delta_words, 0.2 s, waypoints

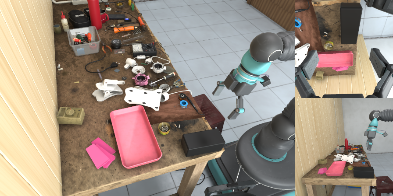R 271 553 482, -23 97 -5, 26 1 -97, 96. Camera 765, 2 73 68, 100 -3 0

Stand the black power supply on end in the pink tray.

R left 7 down 49 near 13 tipnear 2 cw 1 tipleft 7
